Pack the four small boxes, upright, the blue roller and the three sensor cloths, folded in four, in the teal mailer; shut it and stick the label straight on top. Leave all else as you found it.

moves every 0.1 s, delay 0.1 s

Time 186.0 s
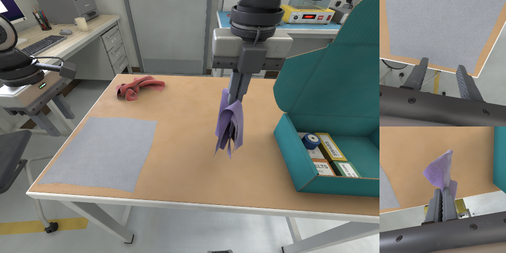C546 R524552319500600500600500494003e592493290 L422574322500600500494500400050e380520263 E497546

R527488497e520500484
R531496498e522504483
R533500498e524509484
R533500498e523511484
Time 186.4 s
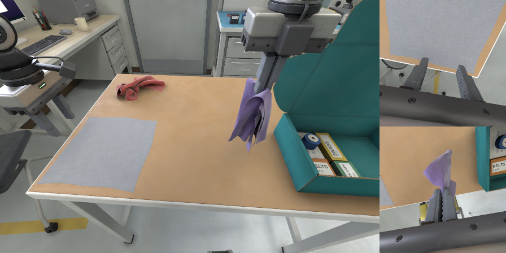C546 R538545318500600500600500494003e601493283 L422573322500600500494500400050e380520263 E497546

R533500498e522511483
R533500498e521512483
R533500498e520512483
R533500497e518513483
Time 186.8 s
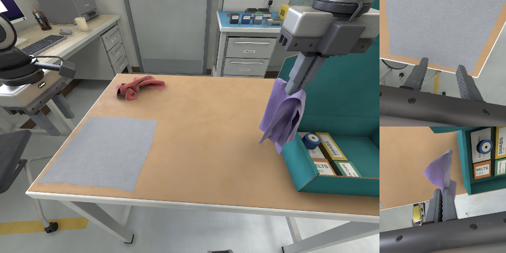C546 R553545317500600500600500494003e612498276 L422573322500600500494500400050e380520263 E497546

R533500498e517514483
R533500498e515513483
R533500498
R533500498
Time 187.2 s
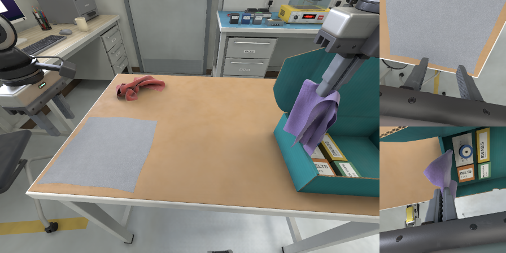C546 R568545316500600500600500494003e619505268 L422573322500600500494500400050e380520263 E497546

R532500498
R532501498
R530505498
R526509499
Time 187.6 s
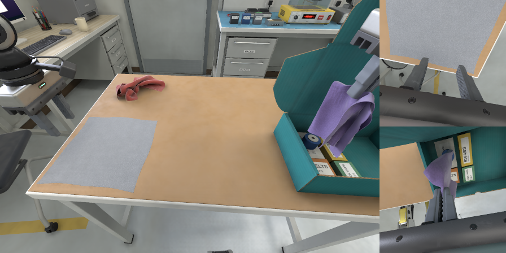C546 R580545315500600500600500494003e625511261 L422573322500600500494500400050e380520263 E497546

R523514499
R521518499
R518519500
R515518500
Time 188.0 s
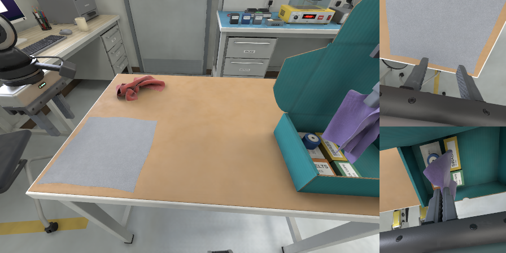C546 R593551315500600500600500494003e628518255 L422573322500600500494500400050e380520263 E497546

R511516500
R507515500
R505512500
R503509500
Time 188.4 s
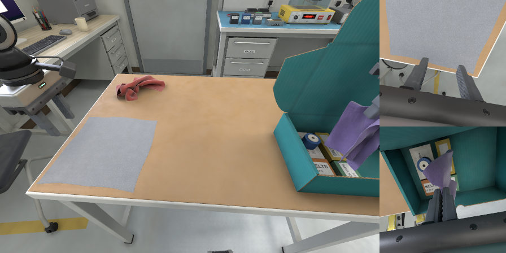C546 R598558315501600500600499494003e629522252 L422573322500600500494500400050e380520263 E497546

hold
R500501500
hold
hold
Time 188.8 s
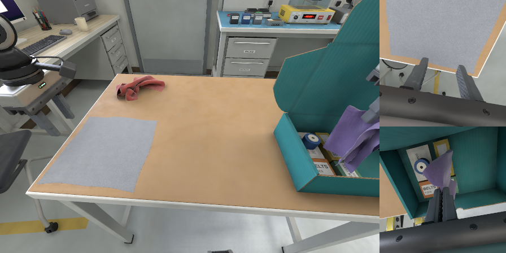C546 R599561315501600500600499494003e629523252 L422573322500600500494500400050e380520263 E497546

hold
hold
hold
hold
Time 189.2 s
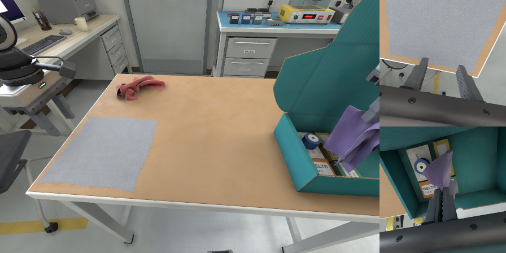C546 R599561315501600500600499494003e629523252 L422573322500600500494500400050e380520263 E497546

hold
hold
hold
hold
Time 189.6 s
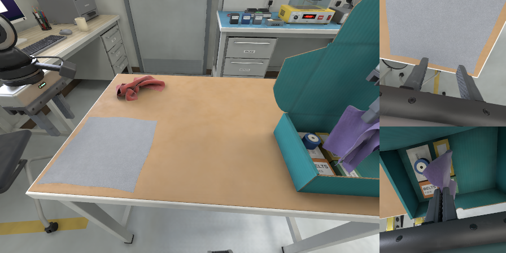C546 R599561315501600500600499494003e629523252 L422573322500600500494500400050e380520263 E497546

hold
E492500
E472500
E451500
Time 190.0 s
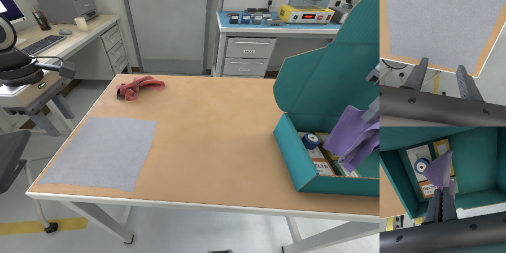C546 R598561315501600500600499495003e629523253 L421573321500600500494500400050e380520262 E497546

E443500
E456500
hold
hold
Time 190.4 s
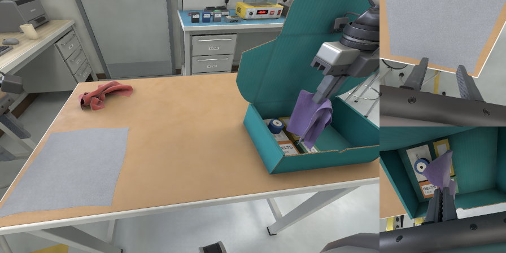C546 R579561333500600500599499515003e622523279 L404573303500600500515500401050e376520236 E485546

hold
hold
hold
hold
R500500500499500503500
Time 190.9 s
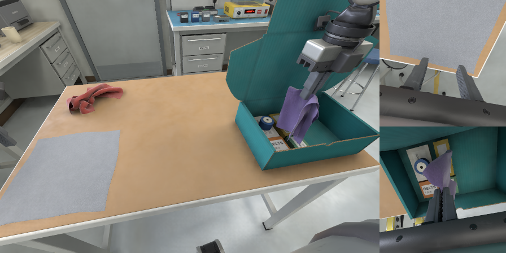C546 R575561336500600500598499519003e620523283 L402573299500600500518500402050e376520232 E483546

R499500500499500506500
R499501499498500509500
R499501499498500511500
R498501499498500512500
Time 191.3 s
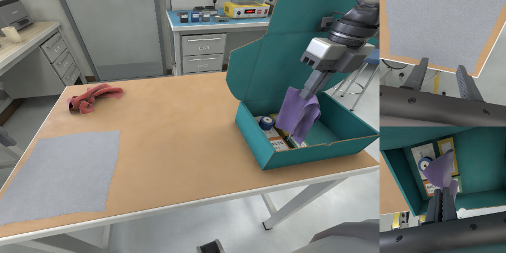C546 R575561336492600498598508519003e621525281 L402573299500600500518500402050e376520232 E483546

R498501499498501512500
R498501499497500512500
R498501499497500512500
R498500500498500512500
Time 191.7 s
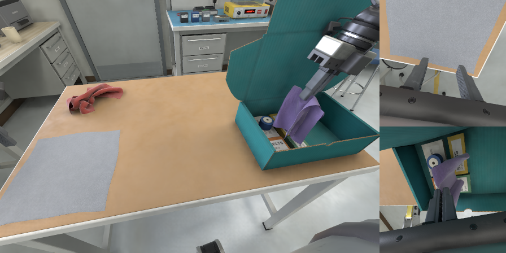C546 R574562335472596494594529518003e623528278 L402573299500600500518500402050e376520232 E483546

R499501500498500512500
R502503500499500509500
R505506500499500505500
R508507501
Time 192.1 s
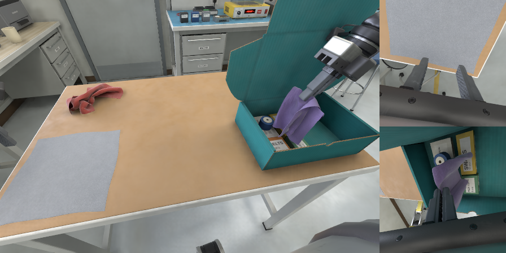C546 R574563335458590492589543517003e624530275 L402573299500600500518500402050e376520232 E483546

R510508502
R510509502
R511510502
R512509502
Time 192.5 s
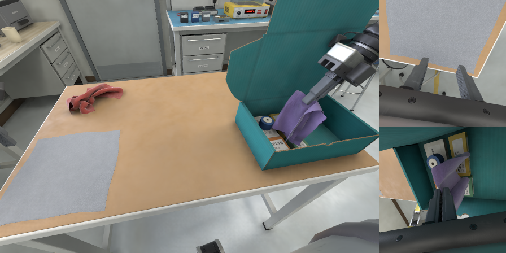C546 R578566336457590491588544517003e624531274 L402573299500600500518500402050e376520232 E483546

R513508503
R513509503
R513509502
R514508502
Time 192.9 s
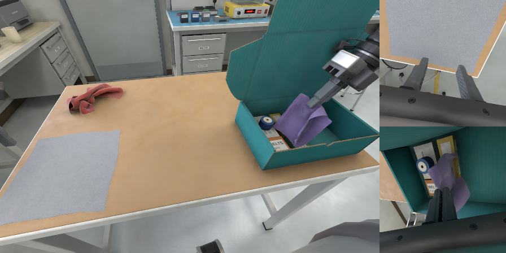C546 R584570337457590491588544517003e625532273 L402573299500600500518500402050e376520232 E483546

R513508503
R510507502
R507504501
R504502501
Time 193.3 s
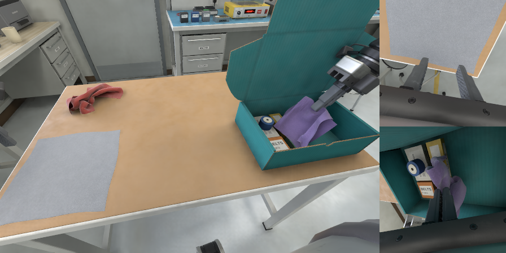C546 R589573338457590491588544517003e625533272 L402573299500600500518500402050e376520232 E483546

hold
R500500500
hold
hold
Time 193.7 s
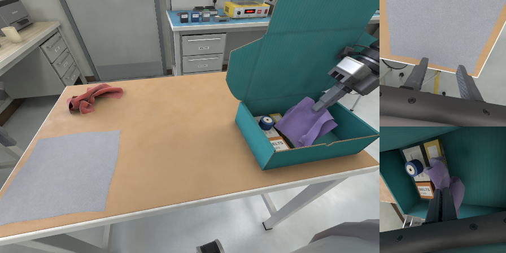C546 R590574338457590491589543517003e625533272 L402573299500600500518500402050e376520232 E483546

hold
R500500500500500501500
R502501500500500500500
R505502501500500498500
R509503502501500497500
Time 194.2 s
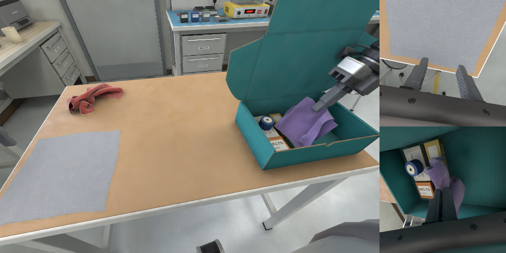C546 R590574338457590491588544517003e625533272 L402573299500600500518500402050e376520232 E483546

R513504503501500496500
R516505503501501494500
R517505503501500494500
R516507503501500494500
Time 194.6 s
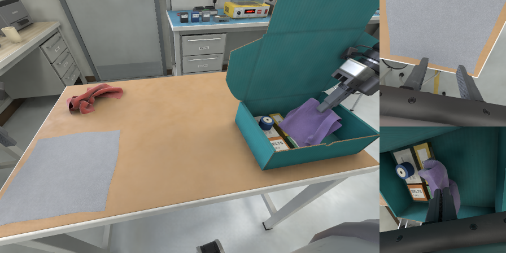C546 R596576339463593493591537517003e625533272 L402573299500600500518500402050e376520232 E483546

R515509502501500492500
R513511502502500491500
R512512502502500491500
R512513502502500491500
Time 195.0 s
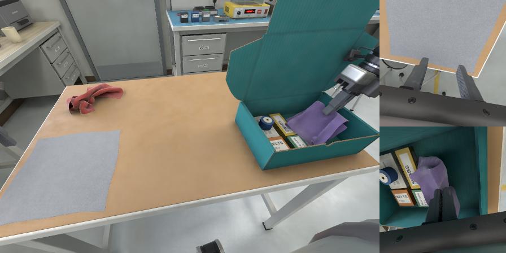C546 R602579341474596495595527518003e625533272 L402573299500600500518500402050e376520232 E483546

R511514502502500491500
R508514502501500491500
R505514501501500492500
R504513501502500493500
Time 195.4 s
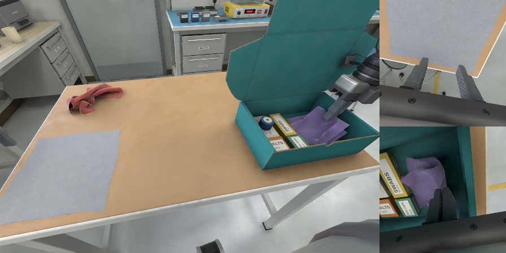C546 R607585341486599497597515518003e625533272 L402573299500600500518500402050e376520232 E483546

R504513500501500494500
R503512500501500495500
R502510501501500495500
R502506500
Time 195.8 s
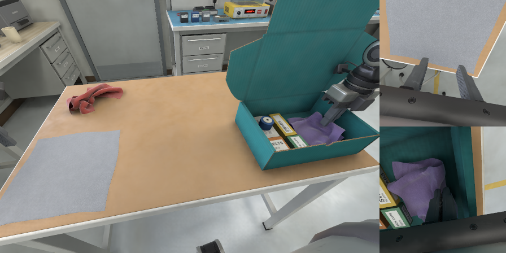C546 R608591342497600499598504519003e625533272 L402573299500600500518500402050e376520232 E483546

hold
R500501500
hold
R500500500
hold
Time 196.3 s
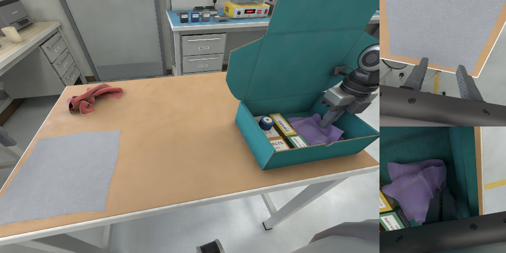C546 R609593342499600499598501519003e625533272 L402573299500600500518500402050e376520232 E483546

hold
R501502500
R501505500
R501505500
R500503500500500499520
hold
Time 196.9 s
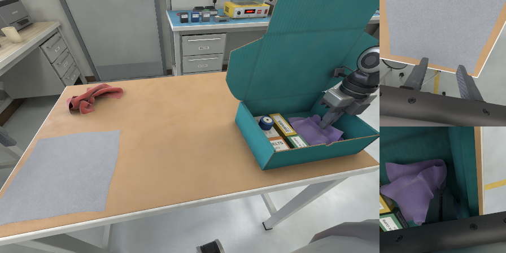C546 R609594342499600500598501519003e625533272 L402573299500600500518500402050e376520232 E483546

R500501500500500500500
hold
hold
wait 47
R500496500
